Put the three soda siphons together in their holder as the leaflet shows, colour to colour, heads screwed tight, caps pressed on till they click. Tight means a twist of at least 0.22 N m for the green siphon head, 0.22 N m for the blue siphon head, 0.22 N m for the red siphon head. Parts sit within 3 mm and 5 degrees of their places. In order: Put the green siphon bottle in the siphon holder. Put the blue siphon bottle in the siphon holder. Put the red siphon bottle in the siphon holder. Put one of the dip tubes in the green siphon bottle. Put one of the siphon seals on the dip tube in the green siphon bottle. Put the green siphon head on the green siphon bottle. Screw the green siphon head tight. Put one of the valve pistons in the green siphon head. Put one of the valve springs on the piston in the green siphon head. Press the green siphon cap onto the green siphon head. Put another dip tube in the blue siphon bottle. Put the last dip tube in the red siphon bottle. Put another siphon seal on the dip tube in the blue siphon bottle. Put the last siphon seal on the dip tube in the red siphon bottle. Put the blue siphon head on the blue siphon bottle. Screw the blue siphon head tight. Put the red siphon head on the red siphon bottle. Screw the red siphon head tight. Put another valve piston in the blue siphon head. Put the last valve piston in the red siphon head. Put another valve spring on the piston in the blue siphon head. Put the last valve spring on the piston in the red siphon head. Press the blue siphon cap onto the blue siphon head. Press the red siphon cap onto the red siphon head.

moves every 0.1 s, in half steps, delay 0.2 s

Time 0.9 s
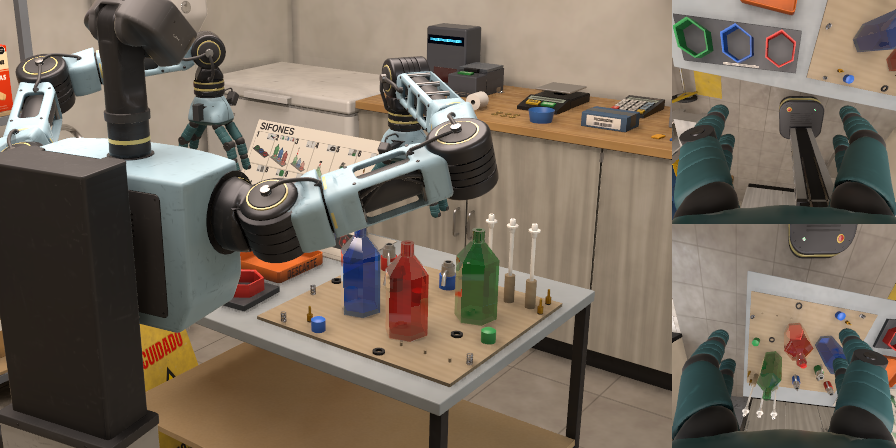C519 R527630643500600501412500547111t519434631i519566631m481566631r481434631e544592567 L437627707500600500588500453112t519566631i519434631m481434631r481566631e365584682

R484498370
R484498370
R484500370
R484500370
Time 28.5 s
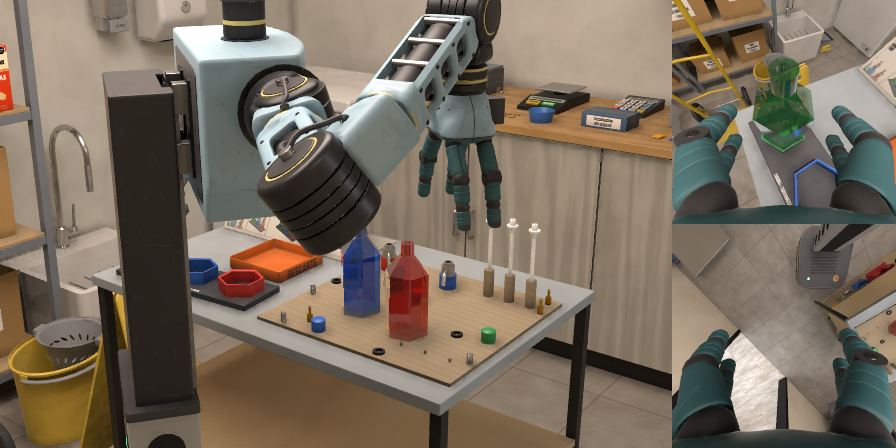C519 R535589521500600500474500596111t519434631i519566631m481566631r481434631e495569467 L397667754466564569590500544099t518558631i519443631m481443631r481558631e417624640

L552450448500528500500
L566462453500544500500e458442434
L578472458500560500500e442424442
L589482463499572498500
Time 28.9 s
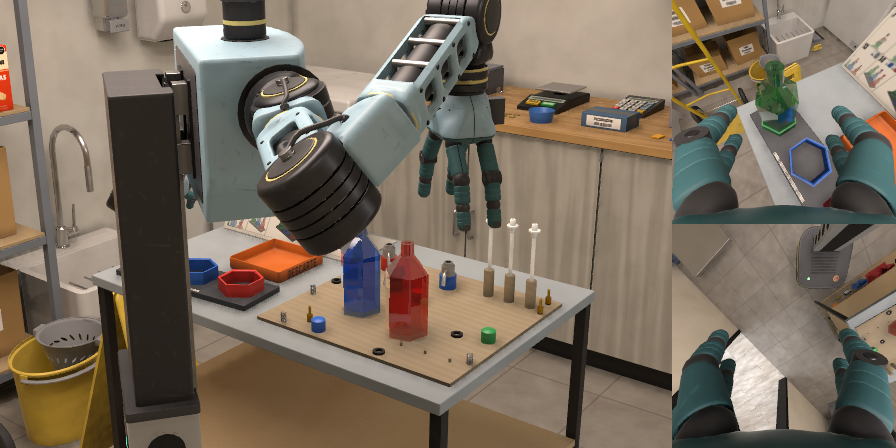C519 R535589521500600500474500596111t519434631i519566631m481566631r481434631e495569467 L405658745475564573595500533099t518558631i519443631m481443631r481557631e415619629

L595488463499580498500e425398473
L596492464499582498500e430400493
L598496464497584499500e446420502
L596498466497584499500e463450511
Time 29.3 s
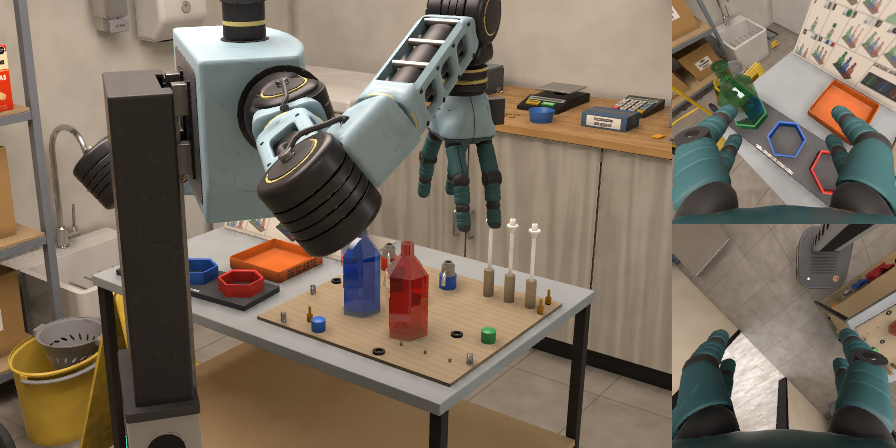C519 R535589521500600500474500596111t519434631i519566631m481566631r481434631e495569467 L421656738506564577600501491098t518558631i519443631m481443631r481557631e404605623

L598498470499584498500e479478518
L600498471501584497500e493506522
L603498473501584497500e509534526
L605500472501586497500e525558534
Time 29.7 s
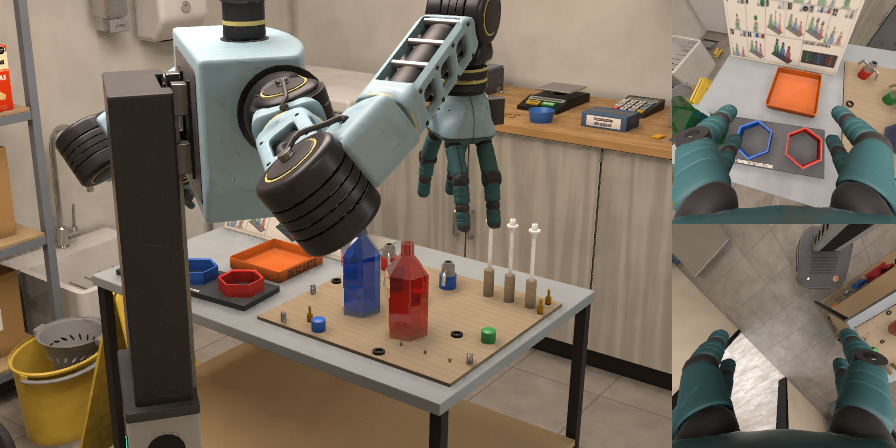C519 R535589521500600500474500596111t519434631i519566631m481566631r481434631e495569467 L437656732540565565585500447098t518558631i519443631m481443631r481557631e400599625

L605502474501586497500e533572546
L605504474499586498500e539578558
L605508474499584498500e531568572
L603508474499584498500e518548589
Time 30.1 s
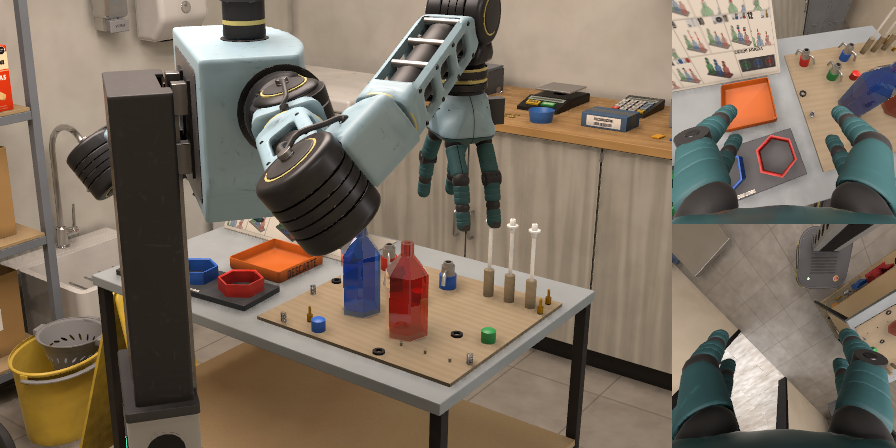C519 R535589521500600500474500596111t519434631i519566631m481566631r481434631e495569467 L455656726566564539551500414098t518558631i519443631m481443631r481557631e404609630

L605512474500584500500
L605512474500584500500
L603514474500582500500
L596514477500576500500
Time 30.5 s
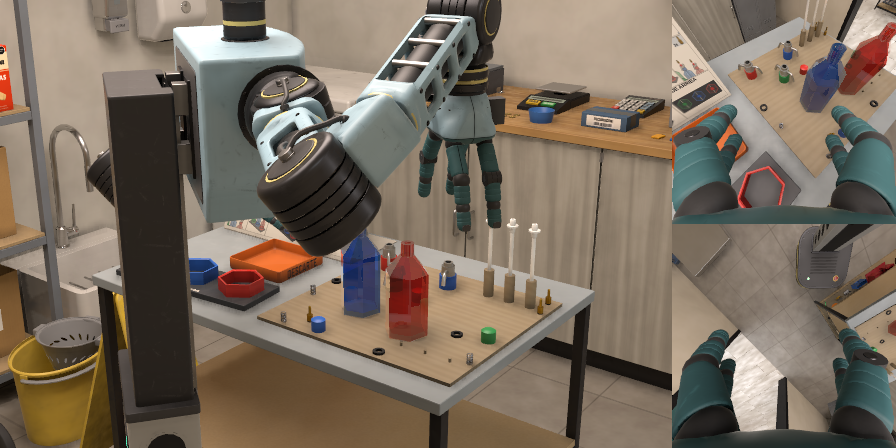C519 R535589521500600500474500596111t519434631i519566631m481566631r481434631e495569467 L473658720576564505506500400098t518558631i519443631m481443631r481557631e407616646

L586512480500566500500
L564510484500550500500
L543506489500534500500
L523504494500520500500
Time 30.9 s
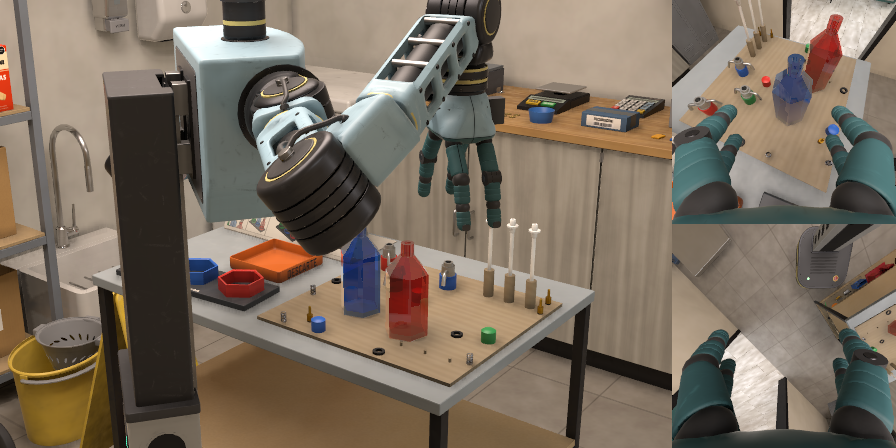C519 R535589521500600500474500596111t519434631i519566631m481566631r481434631e495569467 L487660716572564474466500406098t518558631i519443631m481443631r481557631e411618663

L511500496
L506500498
hold
hold
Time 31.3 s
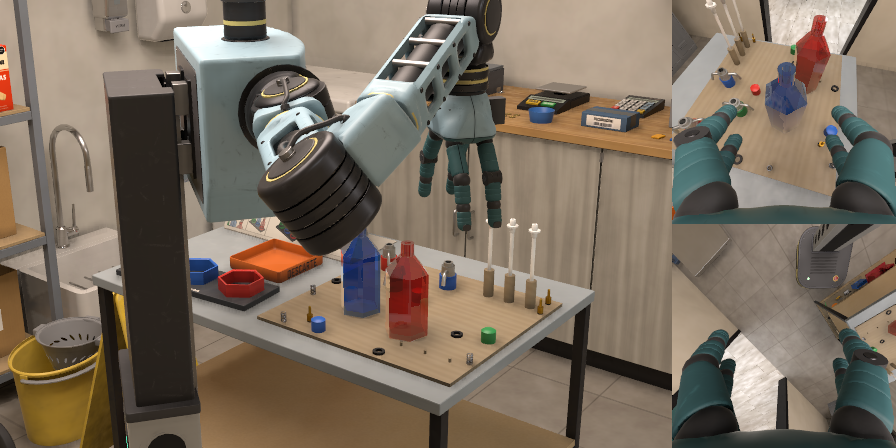C519 R535589521500600500474500596111t519434631i519566631m481566631r481434631e495569467 L490661715570564468458500409098t518558631i519443631m481443631r481557631e413618667

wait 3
L498500501
hold
hold
L504506499
L509512495
L521524488
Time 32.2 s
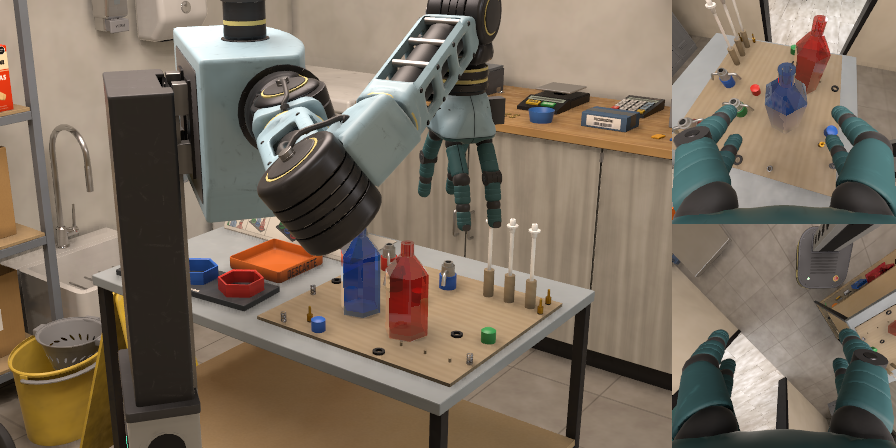C519 R535589521500600500474500596111t519434631i519566631m481566631r481434631e495569467 L491661715570564468458500409098t518558631i519443631m481443631r481557631e413618667

L530534483
L541546479
L546552475501498502500
L548552475
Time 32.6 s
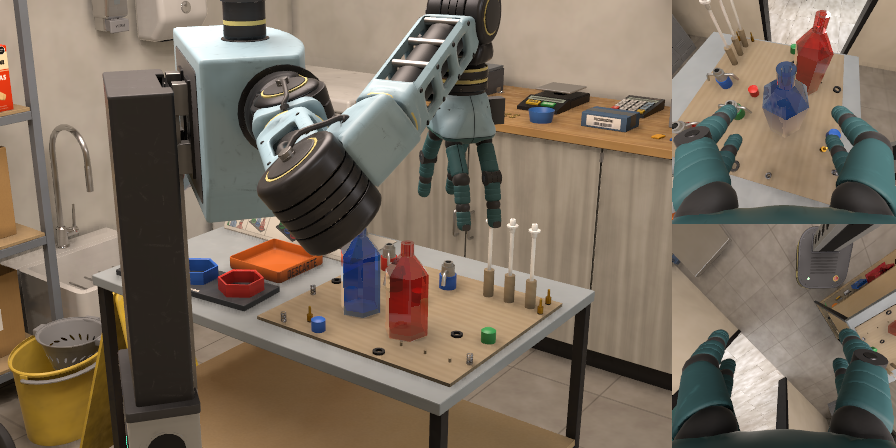C519 R535589521500600500474500596111t519434631i519566631m481566631r481434631e495569467 L495666712570564468458500409098t518558631i519443631m481443631r481557631e415620667

L545550476
L540544480500498500500
L536540483
L529534486
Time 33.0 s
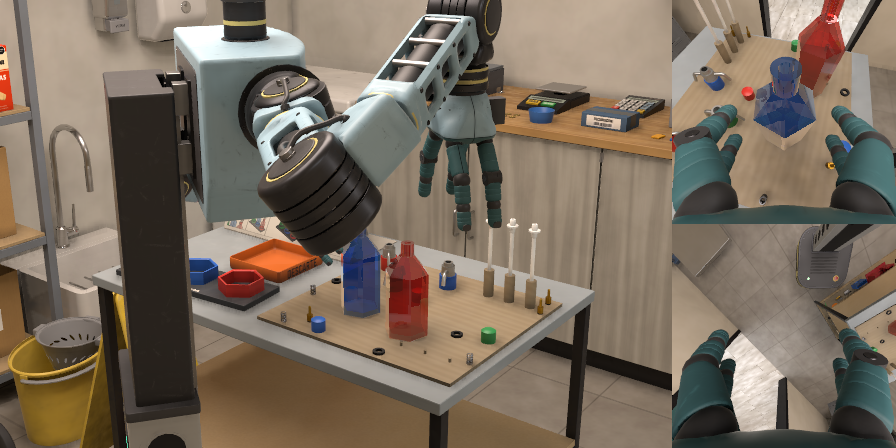C519 R535589521500600500474500596111t519434631i519566631m481566631r481434631e495569467 L502674709570564468459500409098t518558631i519443631m481443631r481557631e418623666

L524528490
L516520492
L513512493
hold
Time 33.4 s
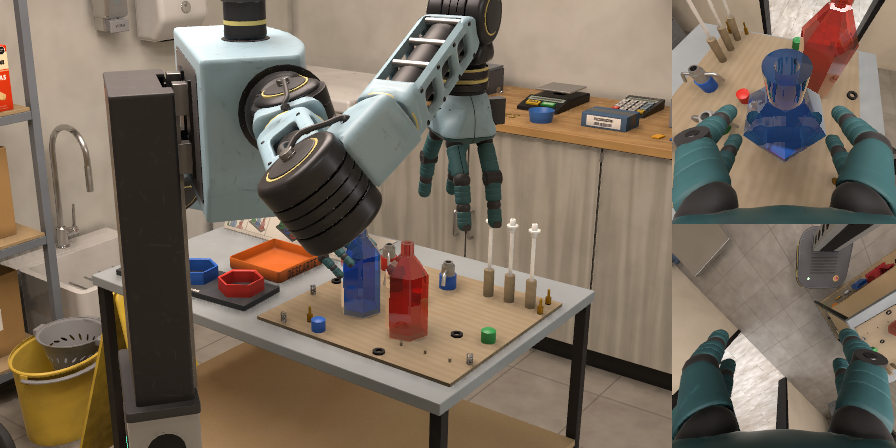C519 R535589521500600500474500596111t519434631i519566631m481566631r481434631e495569467 L507680706570564469459500409098t518558631i519443631m481443631r481557631e423626666

L502502499
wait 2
Lt500494500i500505500m500505500r500495500
hold
Lt500494500i500505500m500505500
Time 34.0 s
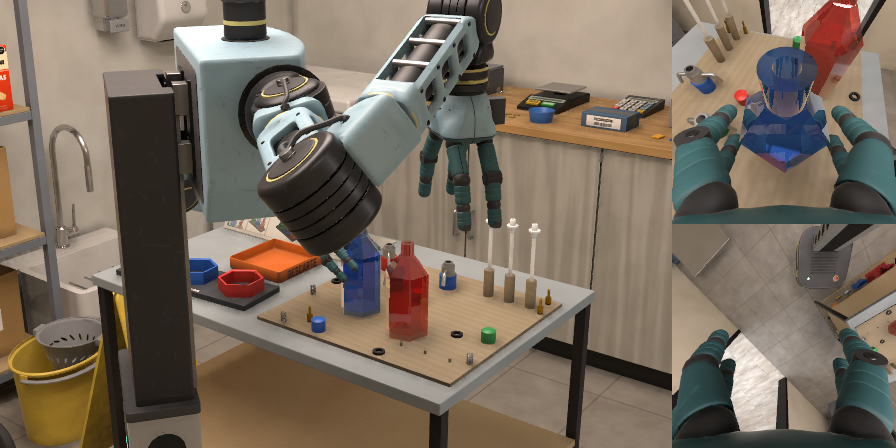C519 R535589521500600500474500596111t519434631i519566631m481566631r481434631e495569467 L508681706570564469459500409098t518557631i519443631m481443631r481557631e423626666

Lt500494500i500505500m500505500r500496500
Lt500494500i500505500m500505500r500495500
Lt500494500i500505500m500505500
Lt500494500i500505500m500505500r500495500
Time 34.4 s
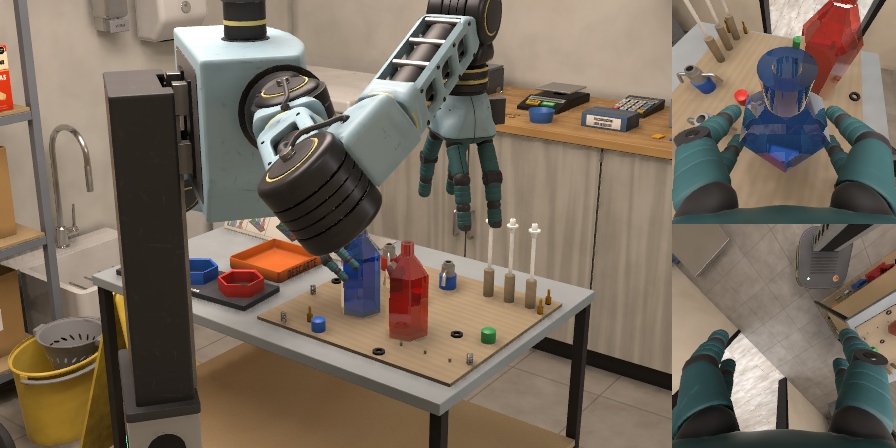C519 R535589521500600500474500596111t519434631i519566631m481566631r481434631e495569467 L508681706570564469459500409084t518549631i519449631m481449631r481552631e423626665

Lt500494500i500505500m500505500r500495500
Lt500500501i500505500m500505500r500495500
Lt500501500i500505500m500505500r500495500
Li500500501m500501500r500495500
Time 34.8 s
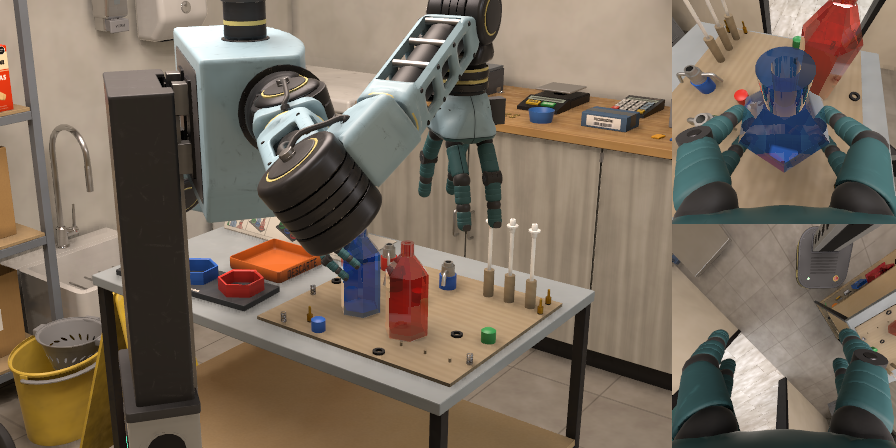C519 R535589521500600500474500596111t519434631i519566631m481566631r481434631e495569467 L508681705570564469459500409074t518544631i519454631m481454631r481546631e423626665

Lt500494500i500509500m500509500r500491500
Lt500479498i500531496m500530496r500469496
Lt500466493i500549485m500549486r500451486
Lt500463491i500554481m500554481r500446481
Li500554480
L498498501m500554480
L498492501
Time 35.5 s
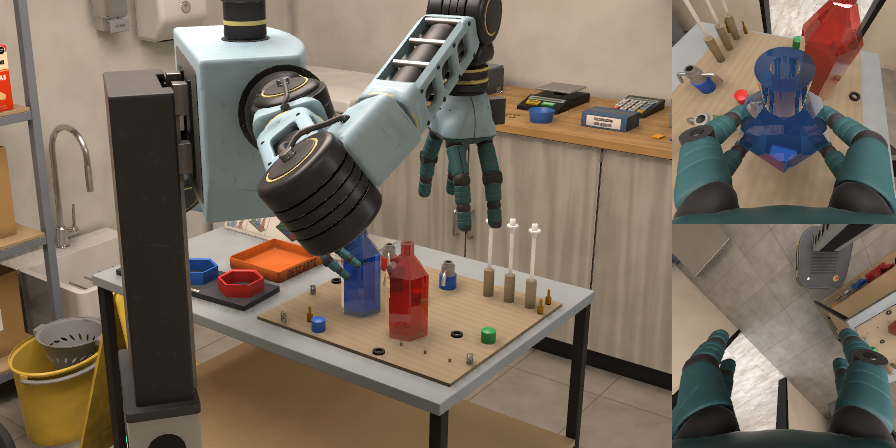C519 R535589521500600500474500596111t519434631i519566631m481566631r481434631e495569467 L508681706570564469459500409069t518542631i519457631m481457631r481542631e423626665

L498482501
L498468501
L491456503500496500500
L477446508500492500500
L456448513500482500500
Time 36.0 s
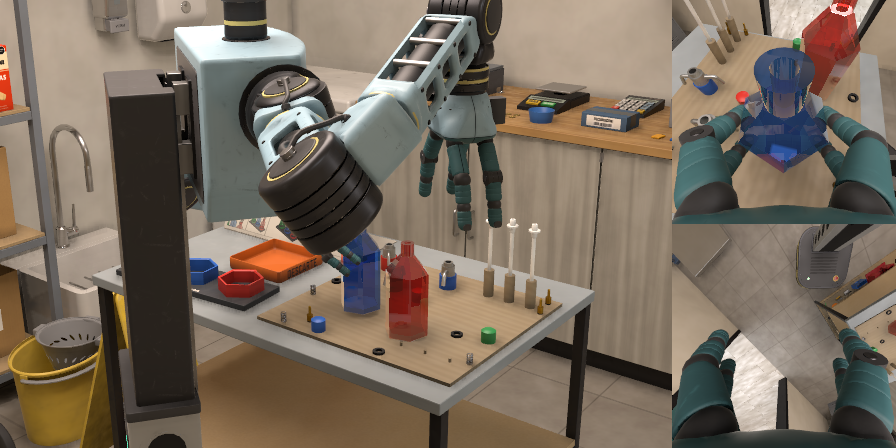C519 R536589522500600500474500596111t519434631i519566631m481566631r481434631e495569467 L508677706570565469460500408069t518542631i519457631m481457631r481542631e422625665

L434454523499474498500
L411464531499464498500
L395470539499456498500
L384476543500450500500
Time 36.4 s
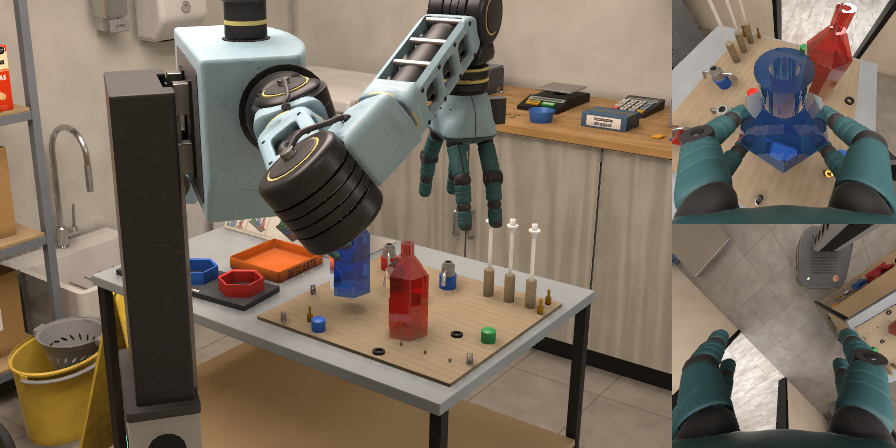C519 R536589521500600500474500596111t519434631i519566631m481566631r481434631e495569467 L499669710573565479472500404069t518542631i519457631m481457631r481542631e415622660

L380480546500448500500
L379484547500446500500
L379488547500446500500
L379490547500446500500
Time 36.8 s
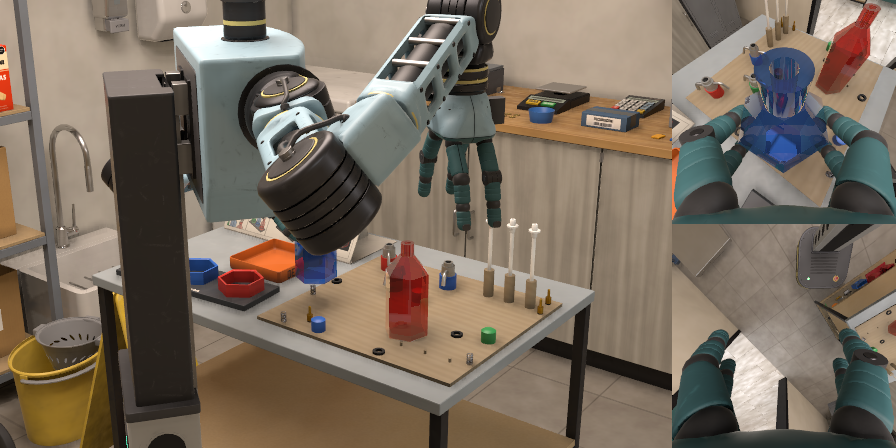C519 R535589521500600500474500596111t519434631i519566631m481566631r481434631e495569467 L480666718576564500501500400069t518542631i519457631m481457631r481542631e409618648

L379492547500446500500
L379494547502446499500
L379496547500446500500
L379498547500446500500
